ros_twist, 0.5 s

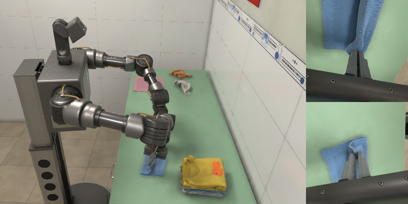R 435 -209 841, -27 6 -96, -94 20 27, 8. L 480 -11 842, -14 2 -99, -97 20 14, 3. Base. Camera 283 -1192 1838, 13 84 -53, 99 -14 3

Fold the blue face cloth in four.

right_twist: {linear: {x: -0.087, y: 0.020, z: 0.021}, angular: {x: -0.04, y: -0.19, z: 0.00}}
right_gripper: {position: 0.005}
left_twist: {linear: {x: -0.087, y: 0.019, z: 0.022}, angular: {x: -0.03, y: -0.11, z: 0.00}}
left_gripper: {position: 0.000}
cmd_vel: {linear: {x: 0.000, y: 0.000}, angular: {z: 0.000}}
